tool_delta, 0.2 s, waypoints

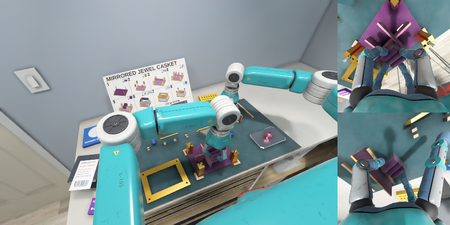R 247 555 575, 0 100 0, -60 0 80, 54, tips 0 -34 123, 94 0 111, 0 34 123, -96 0 108. L 132 522 322, 1 100 1, 94 -1 33, 36, tips 0 25 123, 25 0 123, 0 -25 123, -25 0 123. Base. Camera 611, -6 68 73, 100 9 0

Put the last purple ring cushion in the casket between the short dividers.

R500500505500500500499t500502500i503500497m500498500r500500500 L501500505500500500485t500491497i487500495m500514495r513500495 B500500500
